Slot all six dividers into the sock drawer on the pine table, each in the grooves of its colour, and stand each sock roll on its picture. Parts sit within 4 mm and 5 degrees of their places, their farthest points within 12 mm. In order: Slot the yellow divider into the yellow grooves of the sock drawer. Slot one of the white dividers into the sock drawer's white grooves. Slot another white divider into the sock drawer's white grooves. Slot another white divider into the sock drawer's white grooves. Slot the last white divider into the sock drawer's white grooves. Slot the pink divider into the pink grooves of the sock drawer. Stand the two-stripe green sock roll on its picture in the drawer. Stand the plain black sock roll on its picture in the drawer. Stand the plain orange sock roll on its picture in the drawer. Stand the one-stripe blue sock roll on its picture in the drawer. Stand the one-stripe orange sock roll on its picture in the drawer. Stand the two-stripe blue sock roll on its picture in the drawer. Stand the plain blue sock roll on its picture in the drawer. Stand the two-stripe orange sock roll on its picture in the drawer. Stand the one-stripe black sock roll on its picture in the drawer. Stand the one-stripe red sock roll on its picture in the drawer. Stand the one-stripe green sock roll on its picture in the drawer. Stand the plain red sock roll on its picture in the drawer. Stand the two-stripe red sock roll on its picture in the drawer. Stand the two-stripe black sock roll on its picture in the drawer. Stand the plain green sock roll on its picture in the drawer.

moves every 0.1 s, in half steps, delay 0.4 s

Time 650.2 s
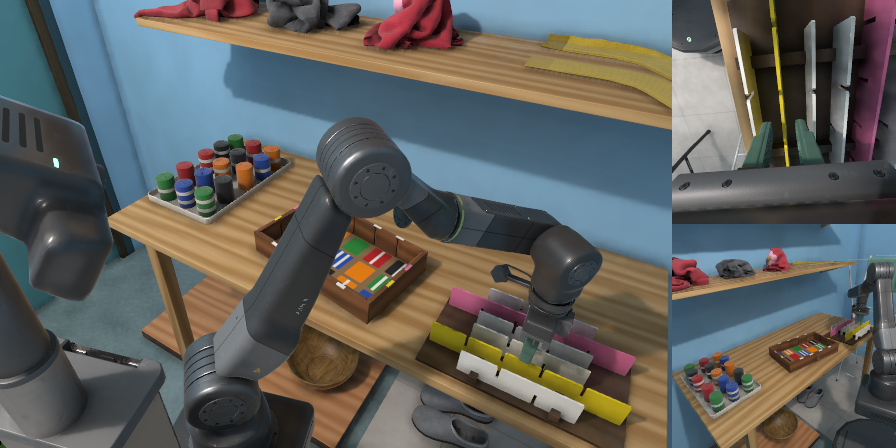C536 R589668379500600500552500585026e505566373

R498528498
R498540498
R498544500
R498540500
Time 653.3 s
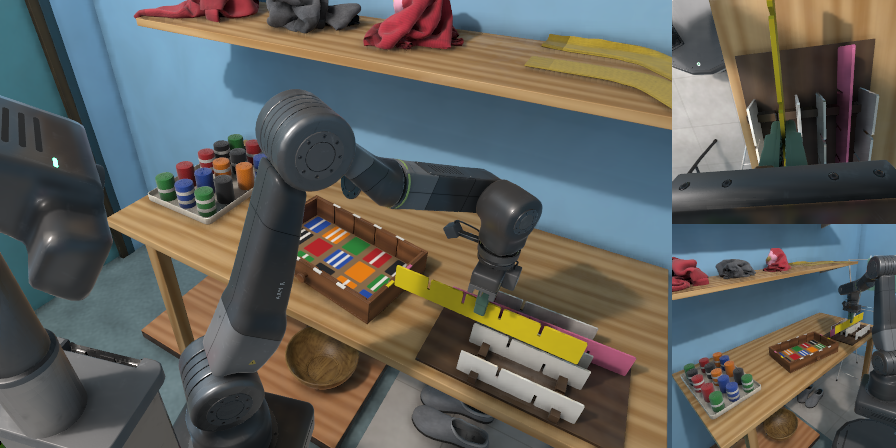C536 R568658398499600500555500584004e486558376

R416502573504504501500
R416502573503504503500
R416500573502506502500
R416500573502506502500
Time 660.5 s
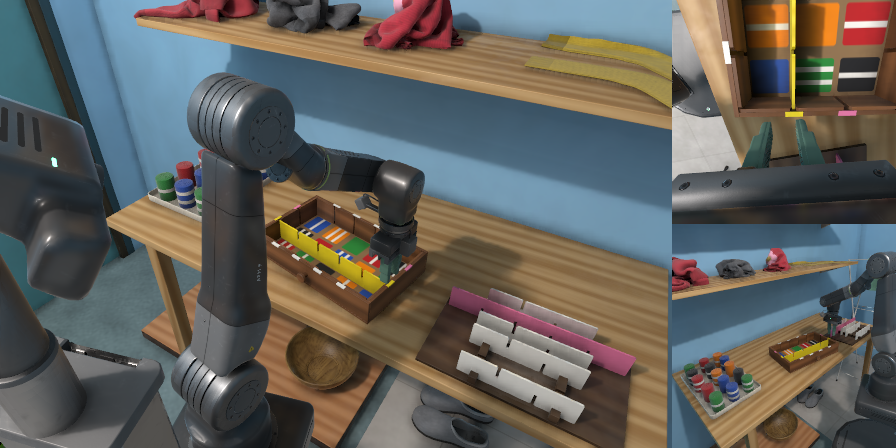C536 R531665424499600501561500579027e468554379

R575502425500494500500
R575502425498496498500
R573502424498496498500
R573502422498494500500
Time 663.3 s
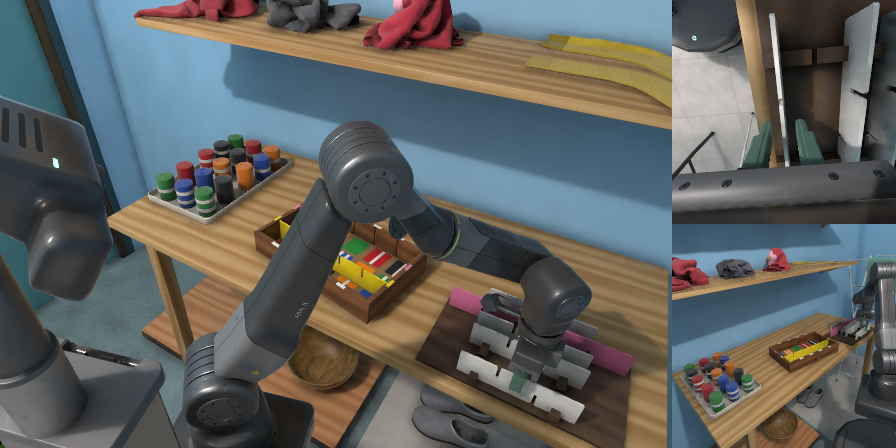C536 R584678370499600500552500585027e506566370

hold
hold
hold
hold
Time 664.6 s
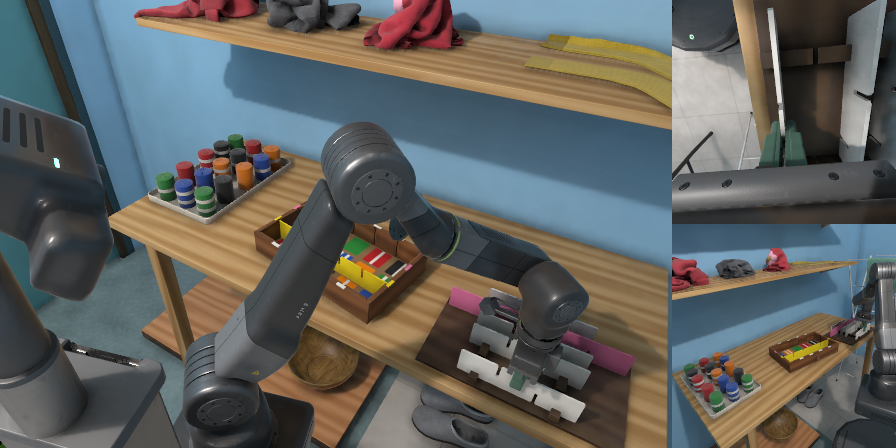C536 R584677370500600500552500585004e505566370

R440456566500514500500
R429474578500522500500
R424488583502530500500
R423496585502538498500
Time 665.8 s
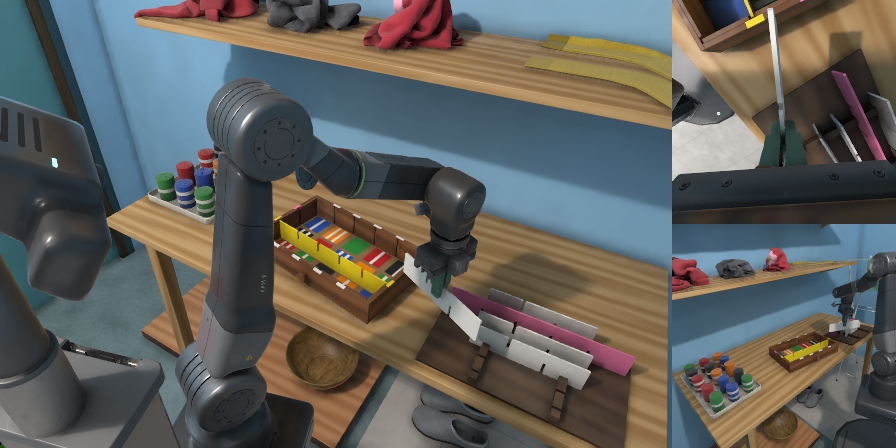C536 R548657411502600501590497543004e472554375

R423502585504544501500
R423502587504544501500
R423500587504546501500
R423500585506546501500
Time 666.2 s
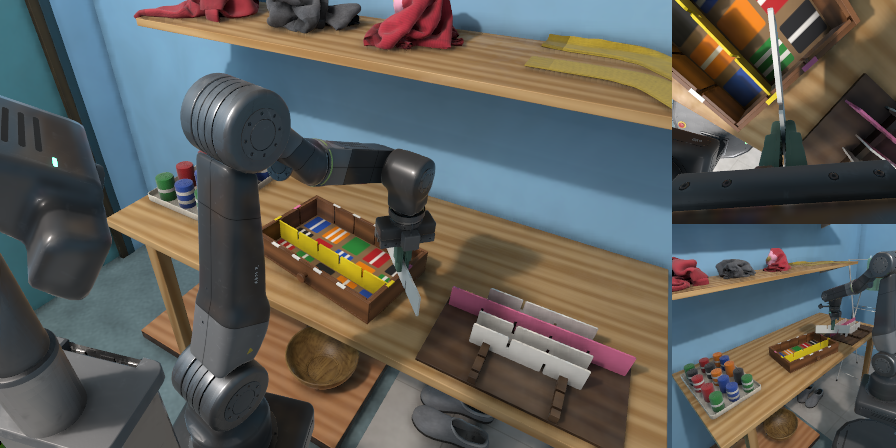C536 R531657430503600503599496511004e466553377

R423502585506544501500
R423502585506544501500
R423502587503544503500
R423502585503542503500
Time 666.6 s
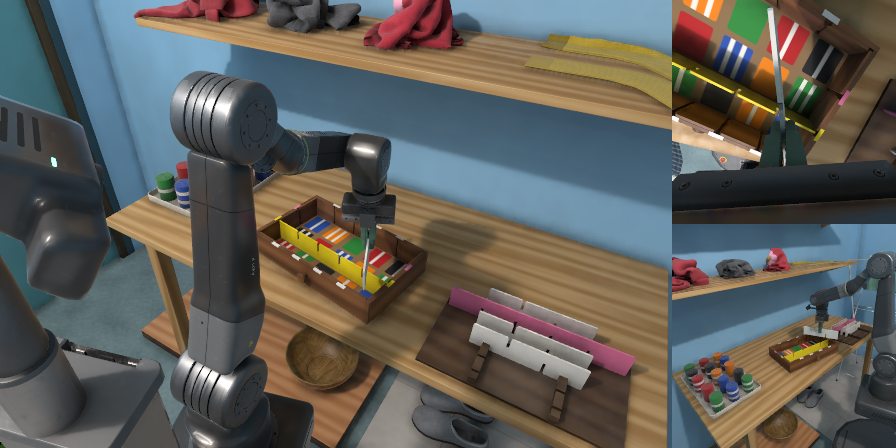C536 R515657448505600504597496477004e462554381

R425504585504536501500
R426506584504530501500
R434508573504520501500
R445510559502510500500
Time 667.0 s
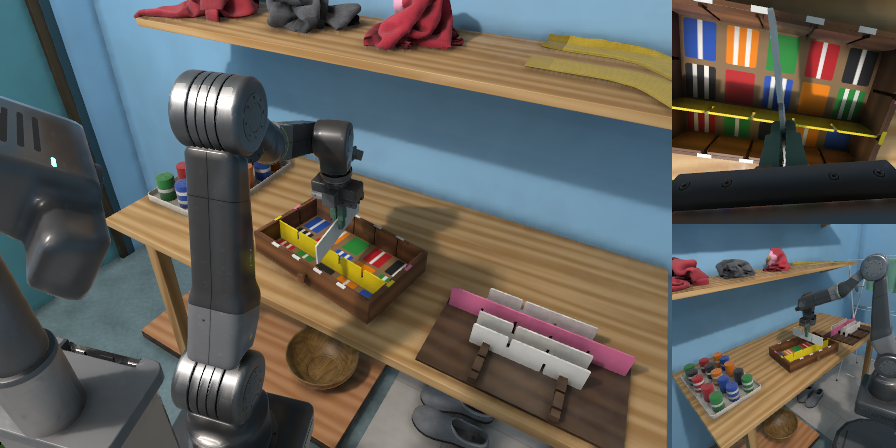C536 R498657467505600505585498447004e459556390

R464512541502504500500
R479514522
R490508508
hold
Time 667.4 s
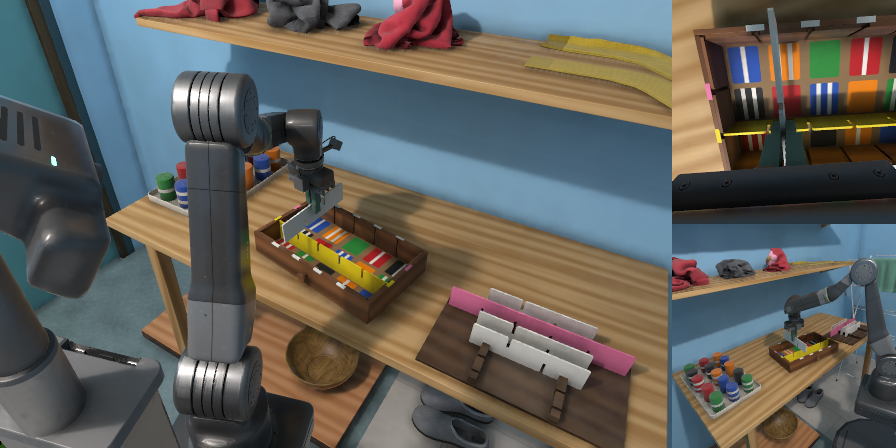C536 R484659482506600506575499434004e455559400

R498502500
hold
hold
hold
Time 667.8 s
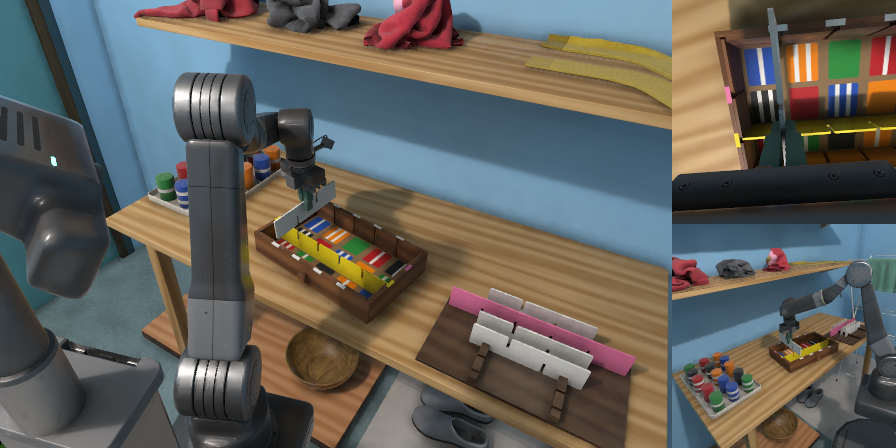C536 R482660486506600507575500434004e454560403

R498500498
hold
hold
R498502498
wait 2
R500508500
R500516500
R500520500
R498520500
R495518497
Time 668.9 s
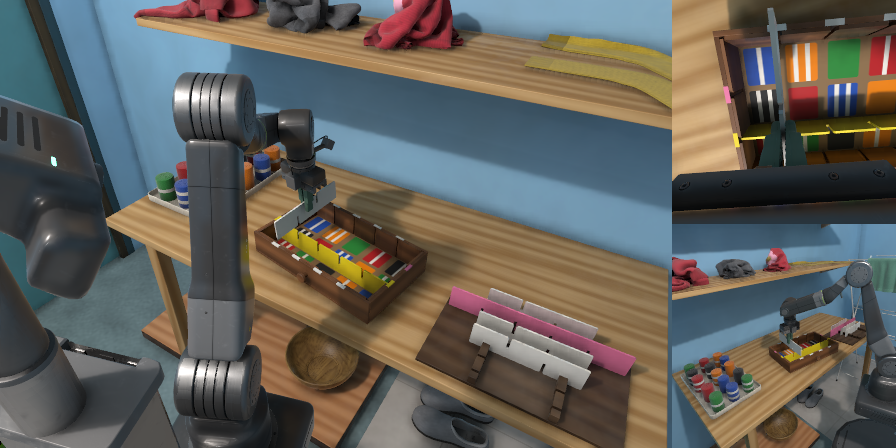C536 R482661485506600507575500434004e454560403

R493516494500502502500
R495514495498500502500
R497516497497500503500
R497520497495500503500
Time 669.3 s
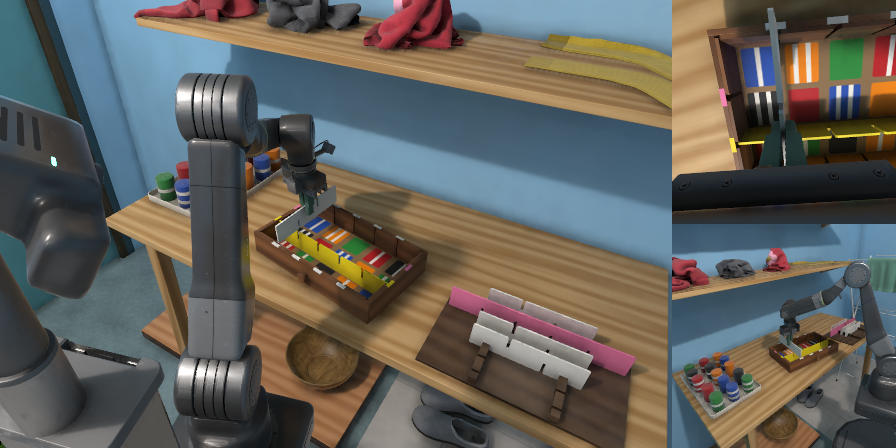C536 R482665485506600507575500434004e455561405

R497522497495500503500
R498526500493500505500
R500530500492500506500
R500536502495500505500
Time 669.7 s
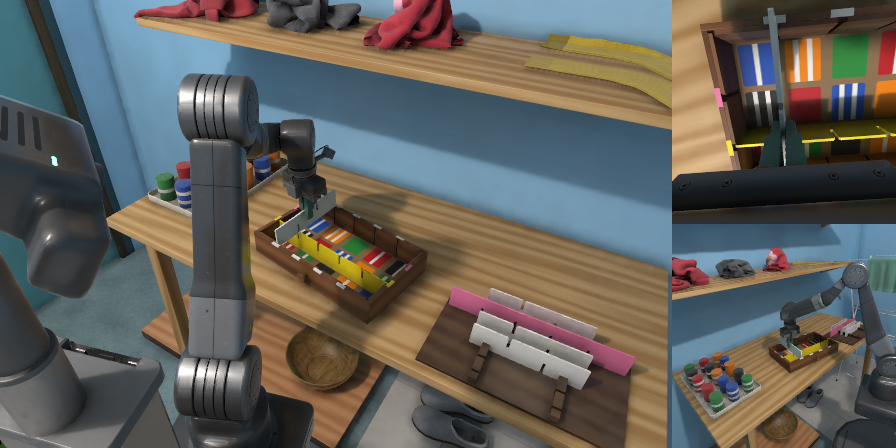C536 R482667485504600506575501434004e455562406

R498536500
R498534500
R498532500500500500500
R498524500
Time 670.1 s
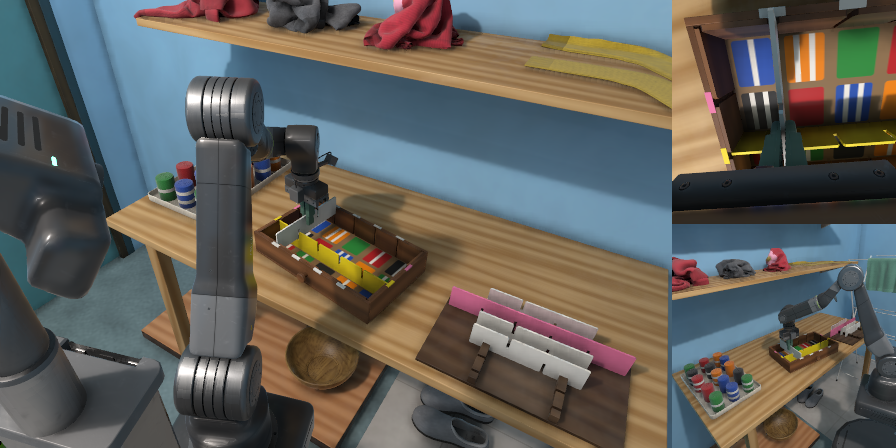C536 R482673485500600500575500434004e456565412

R498514500500500500523
hold
hold
hold
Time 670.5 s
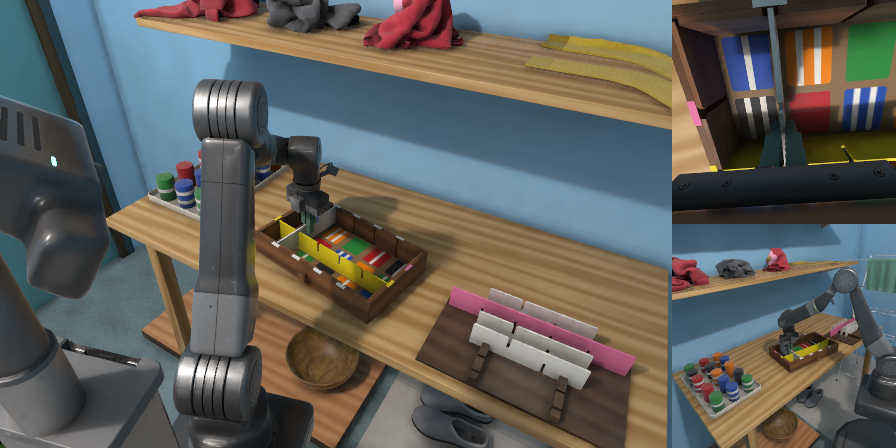C536 R482681486500600500575500434004e457567416

R498502498
hold
R498500500
hold
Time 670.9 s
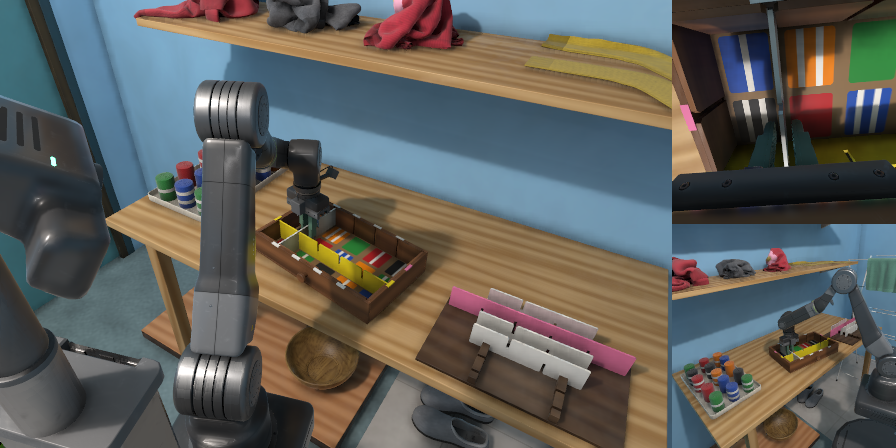C536 R482682486500600500575500434027e457568416

hold
hold
hold
hold
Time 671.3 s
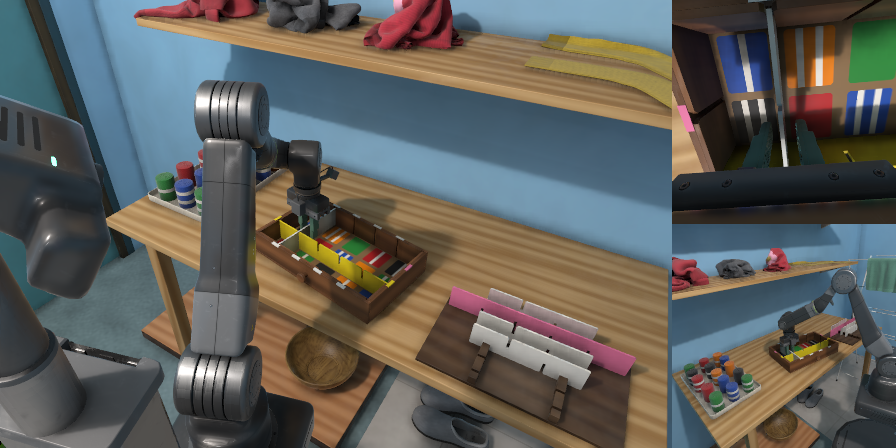C536 R482682485500600500575500434027e457567416

hold
hold
hold
hold
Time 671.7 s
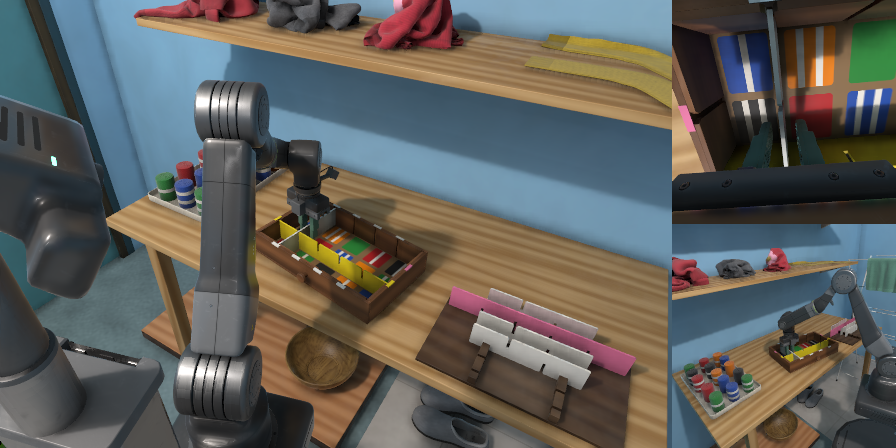C536 R482682486500600500575500434027e457567416

hold
hold
R498488500
R498470498
R501452494
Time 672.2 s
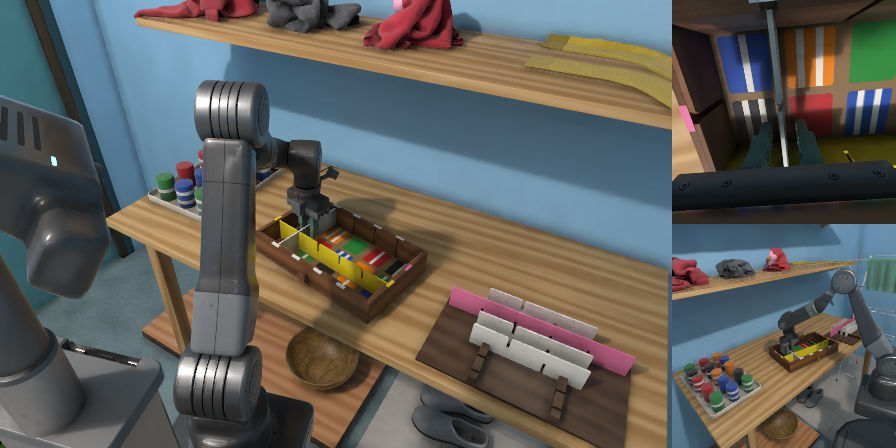C536 R482682486500600500575500434027e457567416

R511440488
R534444469500496500500
R557456447500490500500
R572474434500482500500
R578486430500474500500
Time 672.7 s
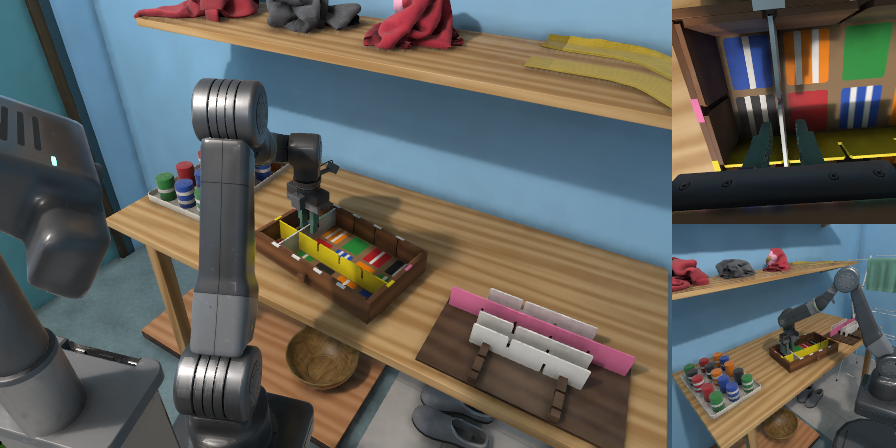C536 R483674485500600500575500434027e457564410

R578494430498464500500
R578498430498458498500
R580502430500458498500
R580500430500458500500
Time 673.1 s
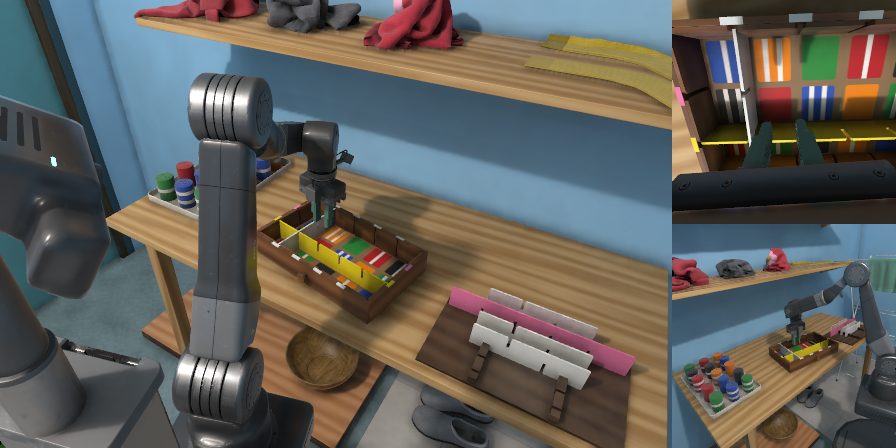C536 R494666475499600500580501439027e460560402

R578500430498456500500
R578502430498456498500
R580502430500456498500
R580500430500456498500
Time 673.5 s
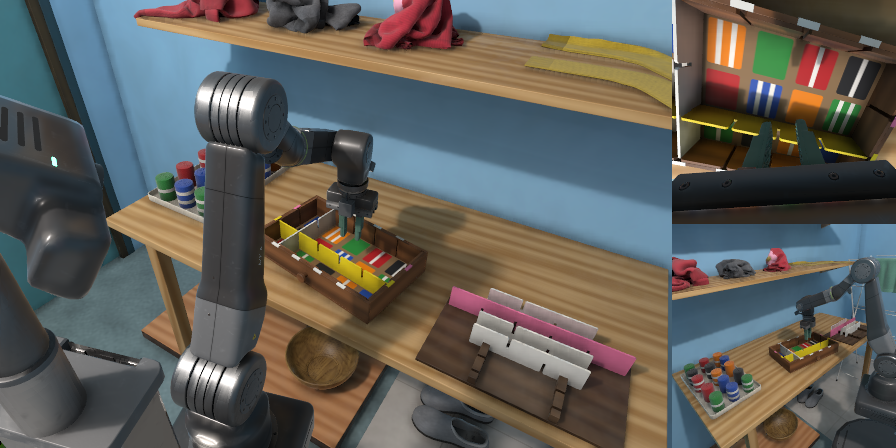C536 R514665458499600500595501468027e467558393

R580500430500456498500
R580500430498456500500
R580502430498456500500
R578502430500456498500
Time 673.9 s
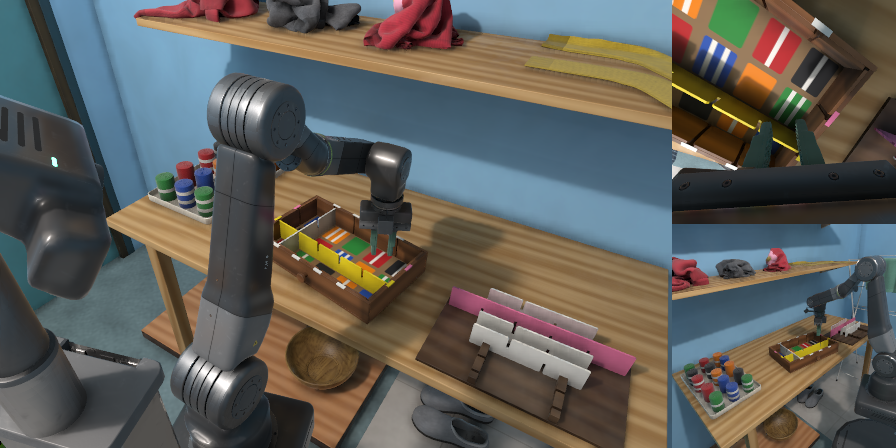C536 R529665445499600500600501497027e472557390

R578500430500456498500
R578500430498456498500
R579502432498456500500
R580502430500456500500
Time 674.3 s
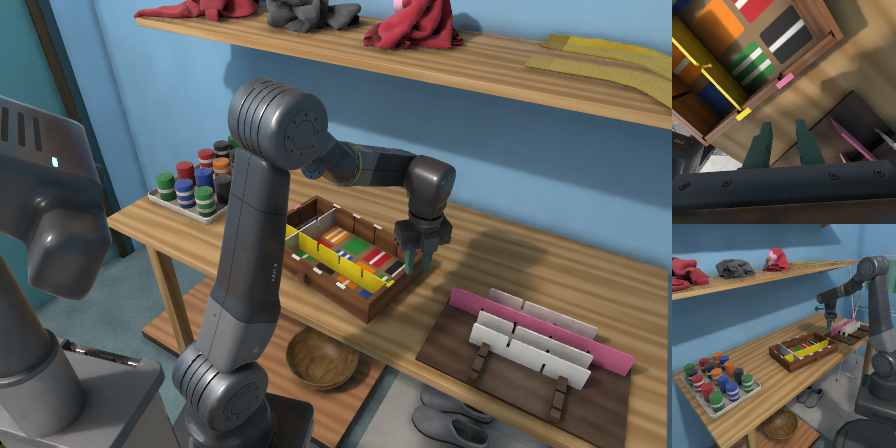C536 R549665427499600500594501534027e481558385

R580502430500458498500
R578502430500460498500
R577504431498466500500
R575506433498472500500
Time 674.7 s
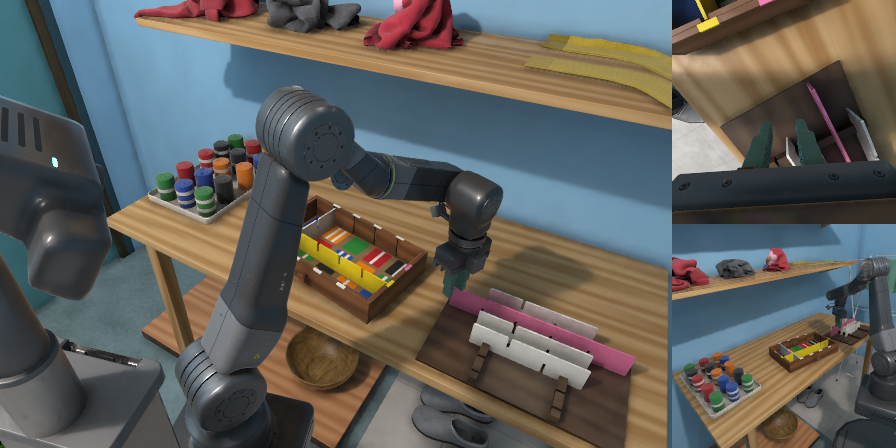C536 R567665412499600500578501562027e491561383

R564510443500482498500
R551512454500490498500
R533514471
R516514483
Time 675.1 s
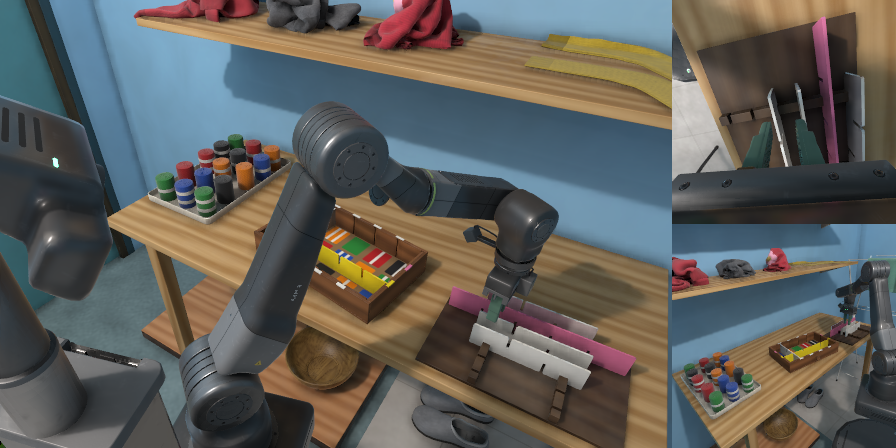C536 R584665397499600500558501581027e503566379

R504508493
hold
R498500502
hold
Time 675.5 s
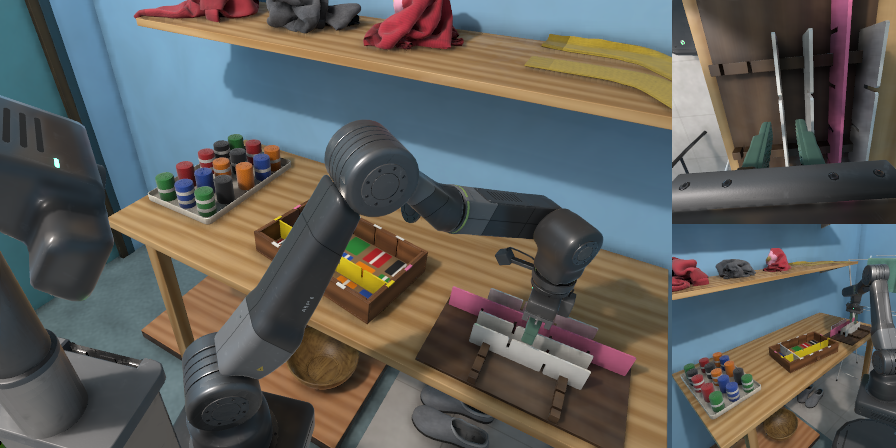C536 R594668388500600500552500585027e509570378

hold
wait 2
R498500502
hold
hold
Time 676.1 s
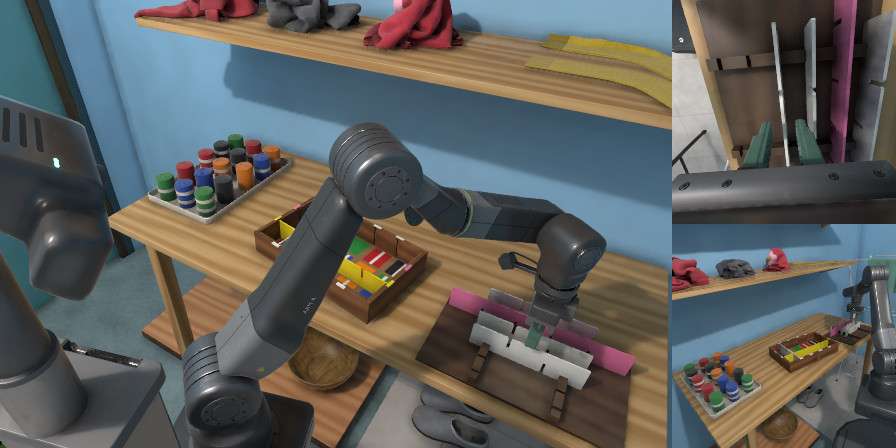C536 R595668388500600500552500585027e510570378

hold
R497514497
R497528497
R497540497
R498544500
R498542500
R498532500
R496518499
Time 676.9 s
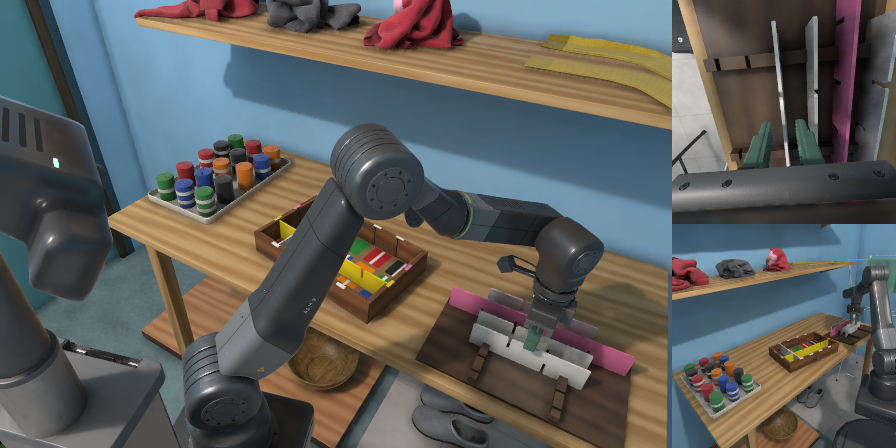C536 R595672387500600500552500585027e511571378

hold
hold
R498500502500500500474
hold
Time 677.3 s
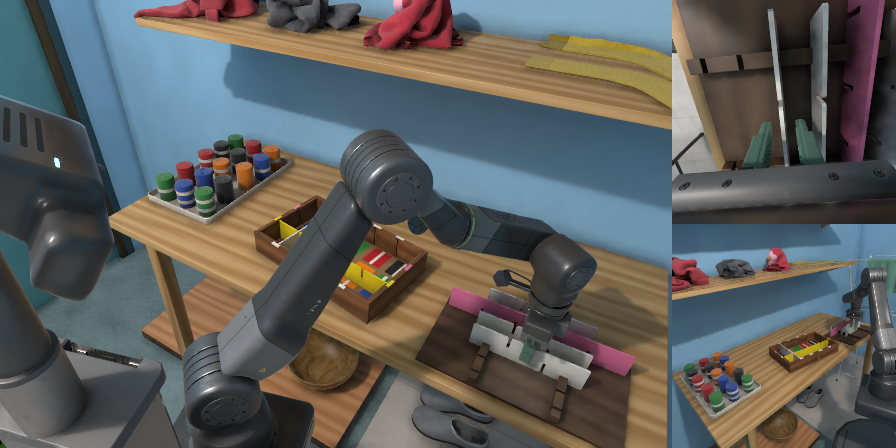C536 R595680387500600500552500585027e514573379

hold
hold
hold
hold
hold
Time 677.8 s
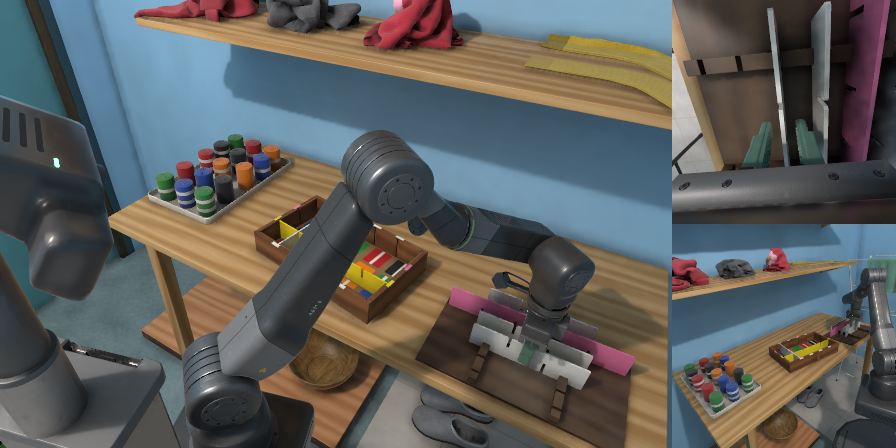C536 R595680387500600500552500585008e514573379

hold
R498486500
R498470500
R498446500
R495428503
R480424514
R460434530500504500500
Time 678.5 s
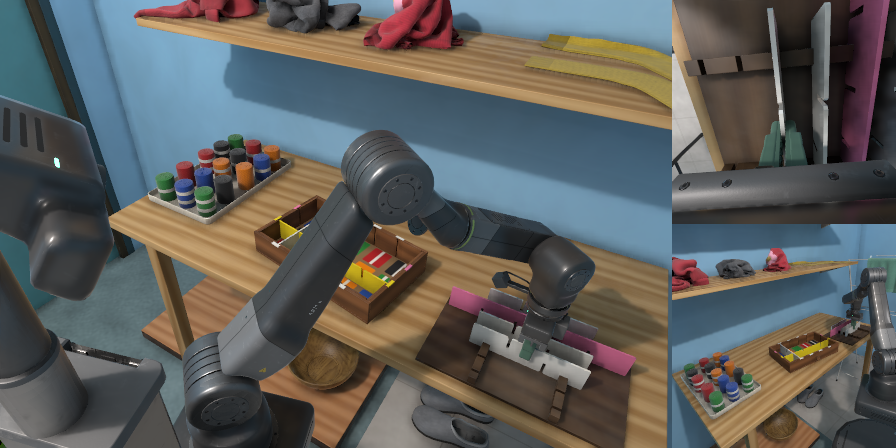C536 R595679387500600500552500585004e513573379

R439454550500514500500
R426472563500524500500
R419484568502534498500
R417492569502542498500
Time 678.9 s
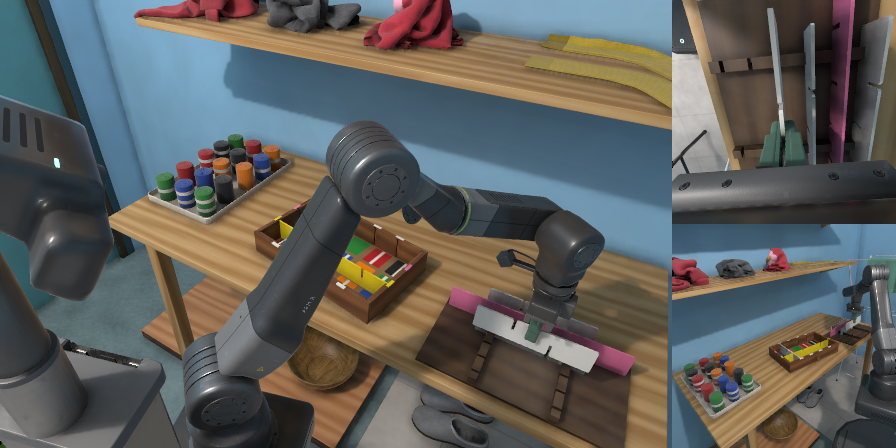C536 R593665389500600500553500585004e507568378

R417498569502546500500
R418500572504548501500
R418500570504550499500
R417502569504550499500
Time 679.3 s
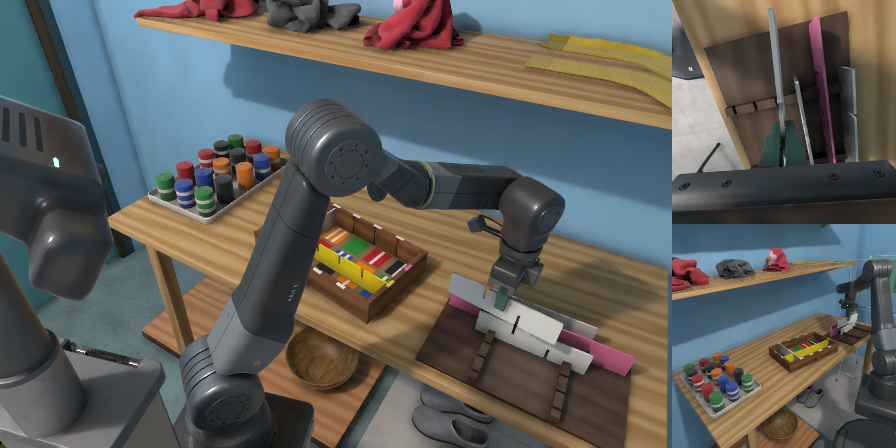C536 R576658403501600501569499572004e491560380

R417502569504550501500
R418500570504550501500
R418500570504550501500
R417500569504550501500
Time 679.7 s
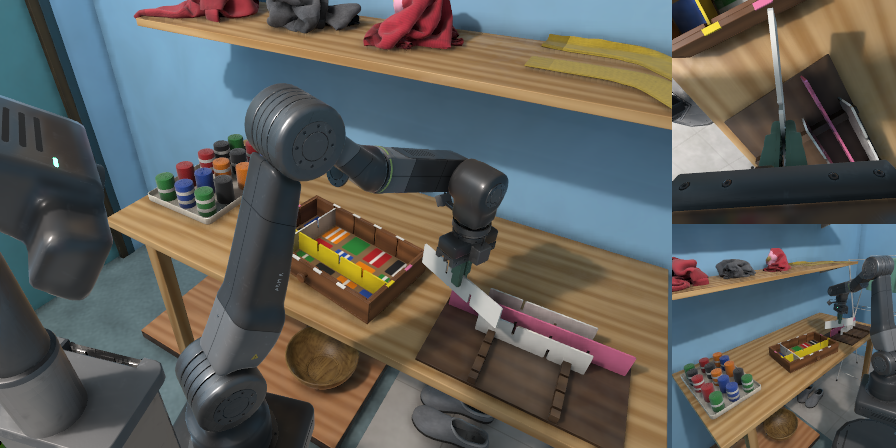C536 R559657418502600502590497543004e480557381

R416500571504550501500
R417502569504548501500
R418502570504548501500
R418500570506550501500
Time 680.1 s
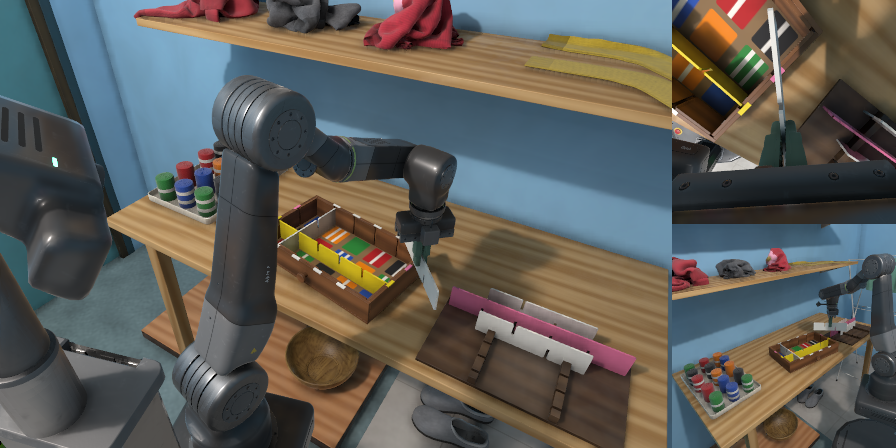C536 R541657434503600504600496506004e471555383

R418500570506550501500
R417502569506548501500
R418504570505542503500
R421504566503534503500
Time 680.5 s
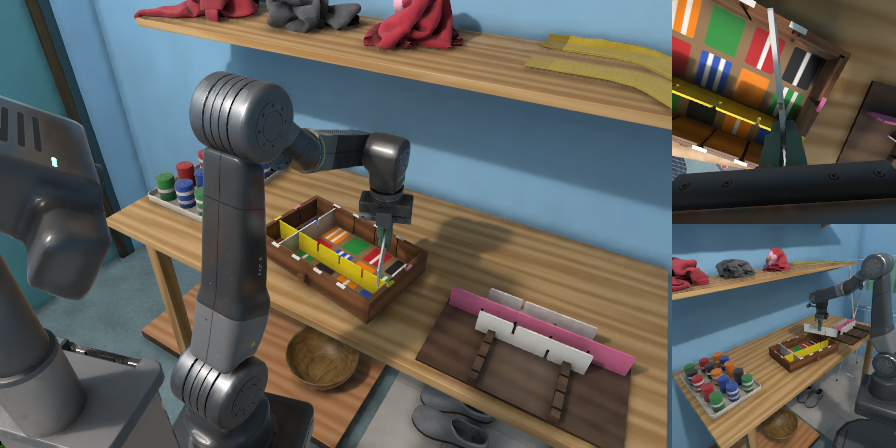C536 R524657449505600504595497470004e465555385

R431508558502522500500
R444512547502512500500
R462512530
R478512515
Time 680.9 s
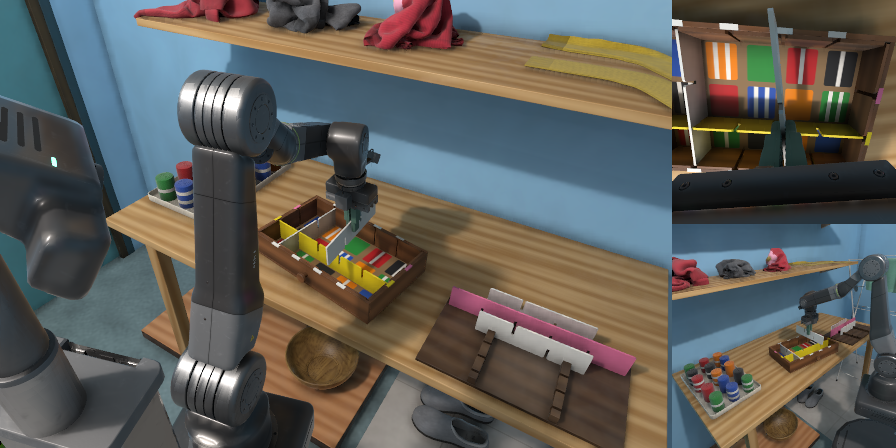C536 R506658464506600506580499440004e461556391

R490508506
hold
hold
hold
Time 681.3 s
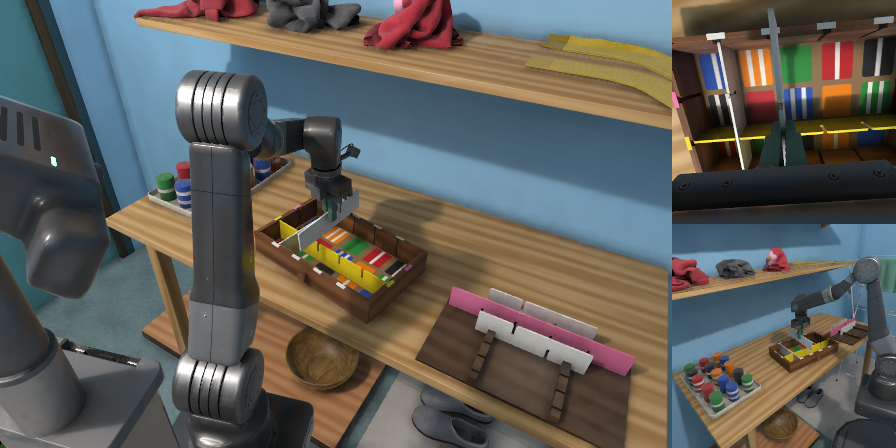C536 R496660473506600506575500434004e459557395

hold
hold
hold
R498502498
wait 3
R498508500
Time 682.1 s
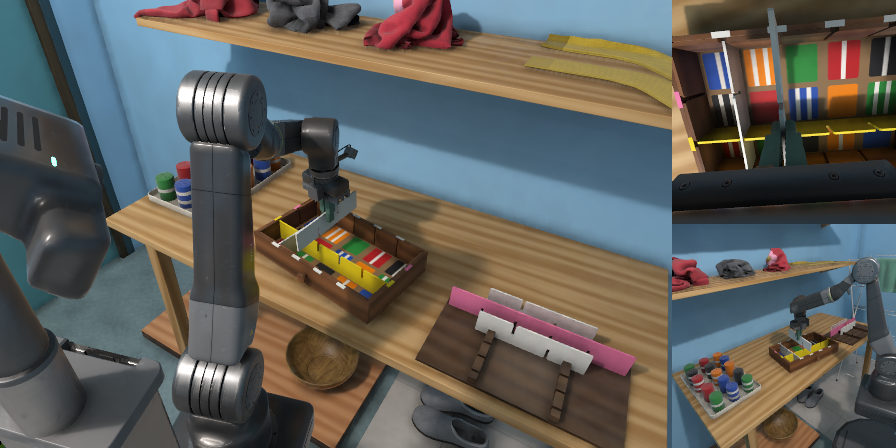C536 R496661474506600507575500434004e459558396

R498514500
R496518499
R496518499500502498500
R495518497500502500500
R493516494500500502500
R495516495498500502500
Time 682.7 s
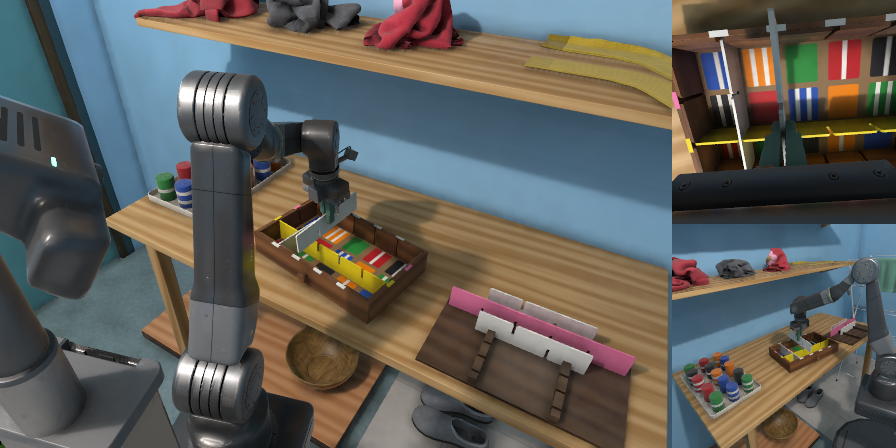C536 R496662473506600507575500434004e459558397

R497516497495500503500
R497520497
R498522498495500503500
R498526500492500506500
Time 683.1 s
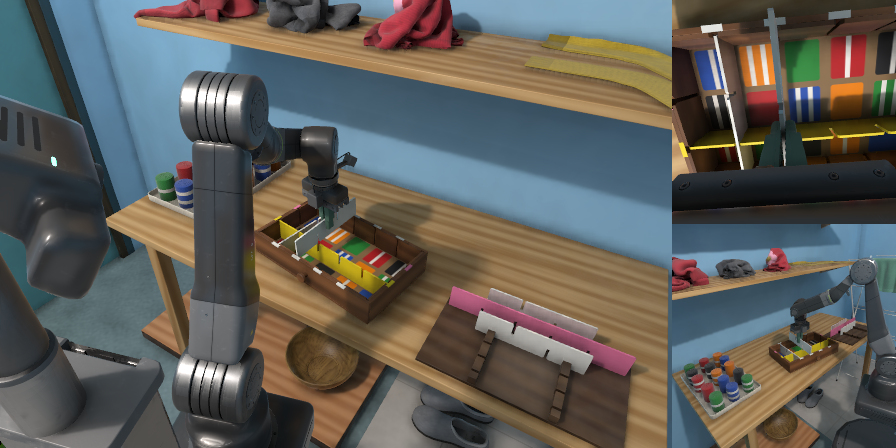C536 R495666473506600507575500434004e459558398

R500532502492500506500
R500534500495500505500
R500536500
R498536500
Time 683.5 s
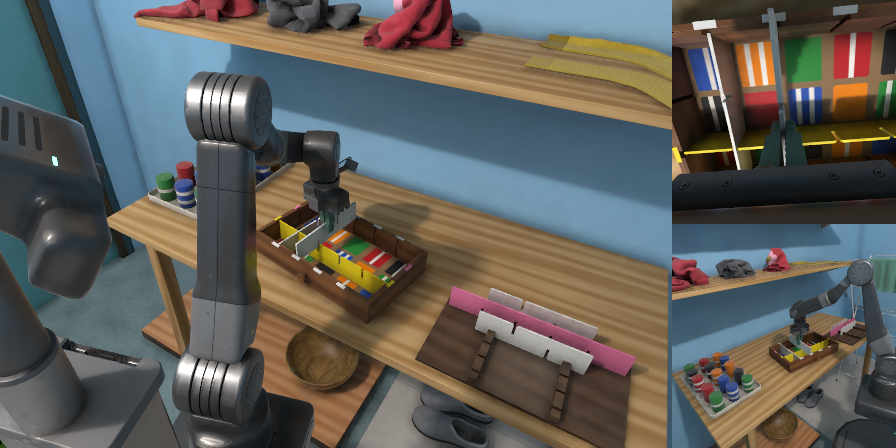C536 R495670473503600503575500434004e461560402

R496532499
R498522500
R498514500500500500523
hold
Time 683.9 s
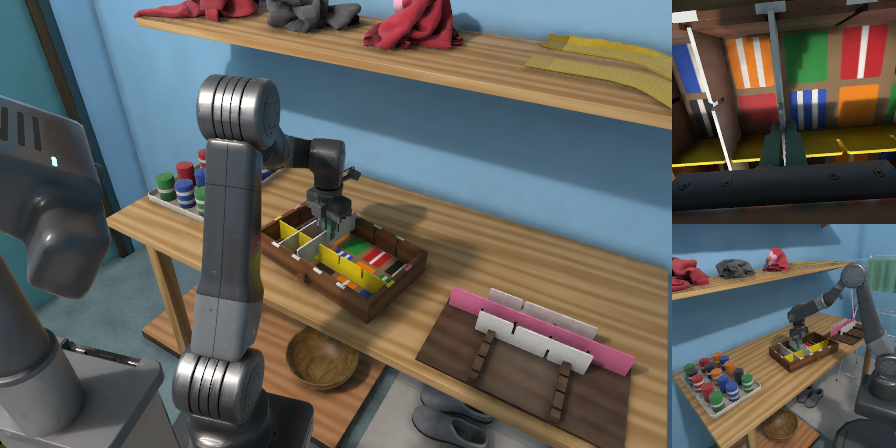C536 R496677474500600500575500434004e462563408

R498506500
hold
hold
hold
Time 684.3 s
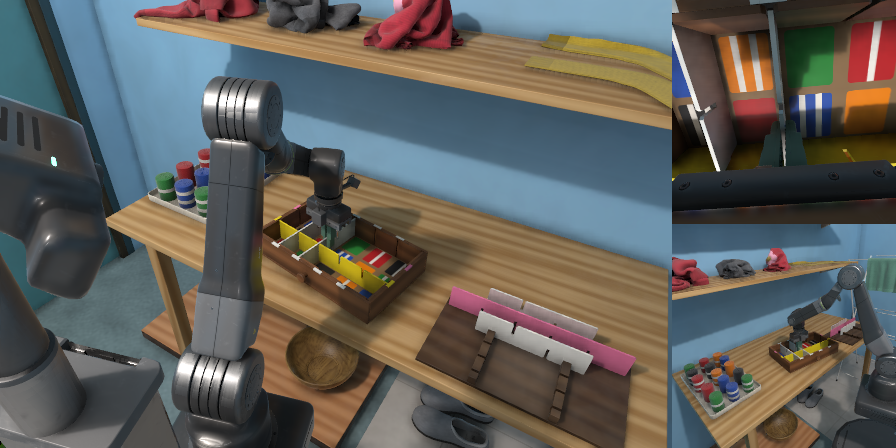C536 R496681474500600500575500434004e463564409

hold
hold
R498486500
R498468498
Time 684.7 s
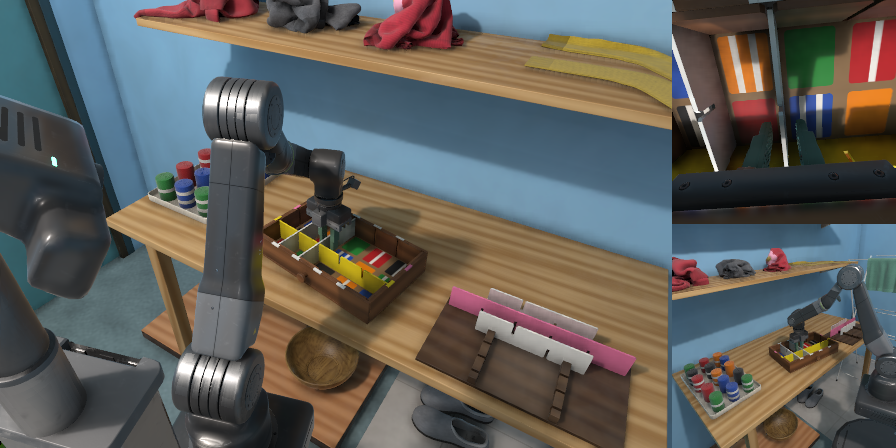C536 R496682474500600500575500434027e463564410

R503450495
R513440489500498500500
R540444468500492500500
R565458449500486500500
R580474438500474500500
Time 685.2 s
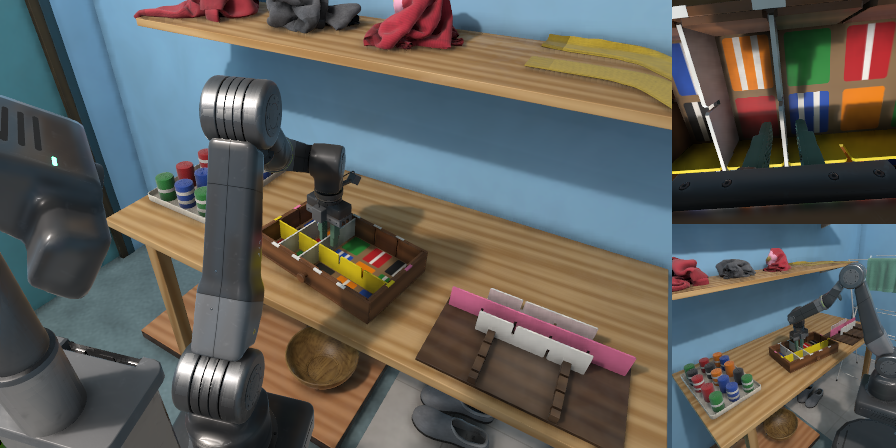C536 R496677473500600500575500434027e462563408

R585486435500464498500
R587496434498456498500
R587500434498450500500
R587502434500448500500
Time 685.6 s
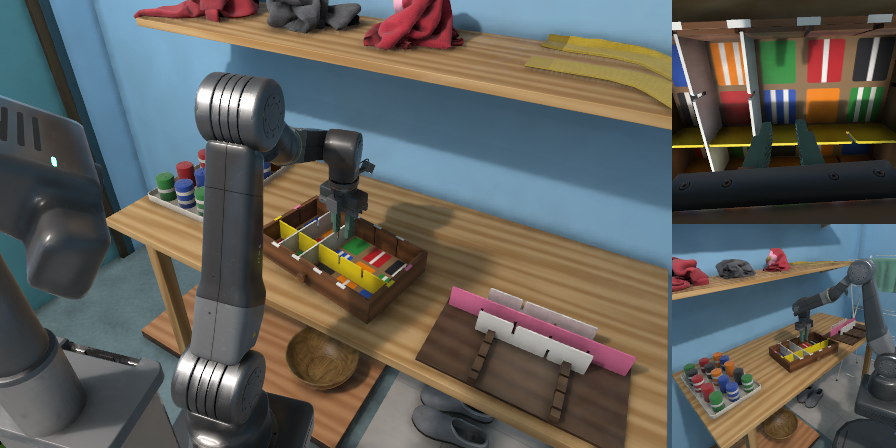C536 R507666466499600500580501440027e464559399

R585500433500448498500
R585500435498448498500
R587502436498448498500
R587502436500448500500
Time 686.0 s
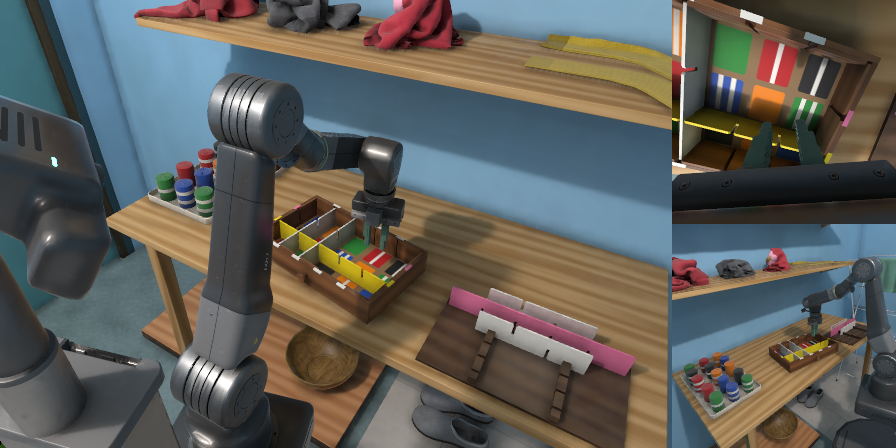C536 R528665449499600500597501475027e472558392

R587500436500448500500
R587502434498450498500
R585502433498450498500
R585500435500448498500
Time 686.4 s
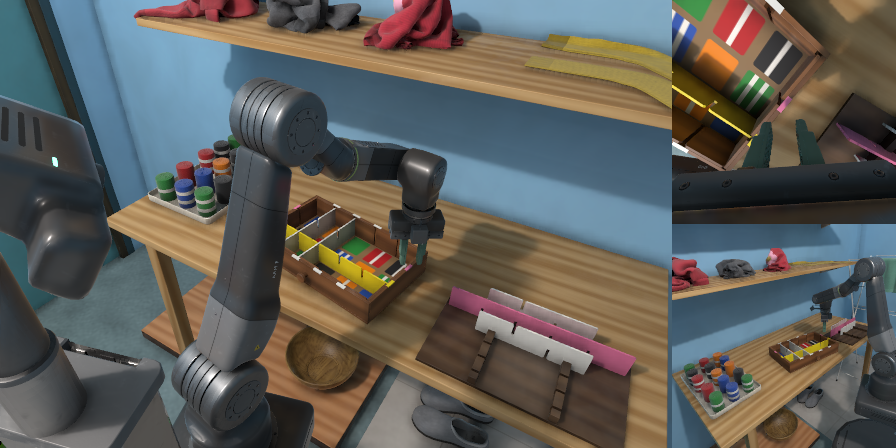C536 R547664435499600500599501514027e480559389

R587500436500448498500
R587502434498448500500
R585502435498450500500
R585504435500456498500
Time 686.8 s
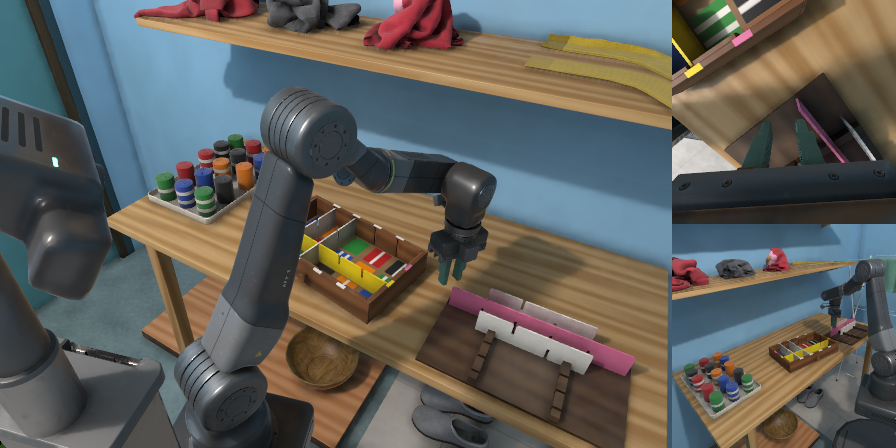C536 R564665423499600500589501546027e488561388

R582506437500462498500
R572510445500474498500
R557512456500486500500
R537514472
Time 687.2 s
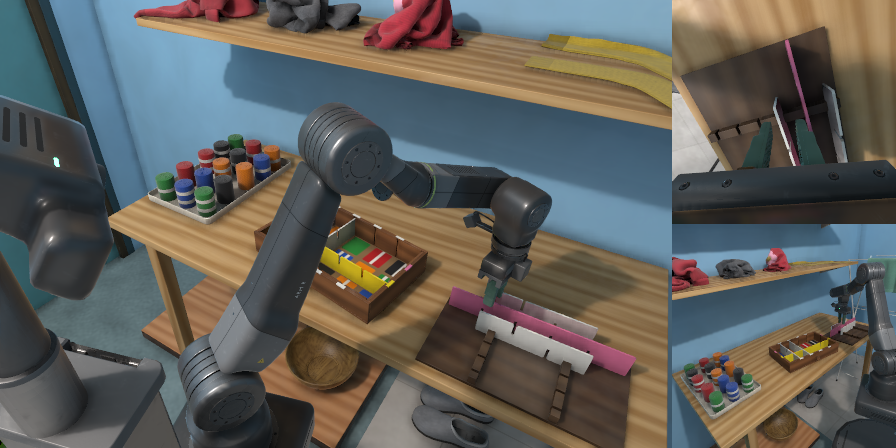C536 R586665407500600500563500578027e503567384

R518514486498498498500
R505508495
hold
hold
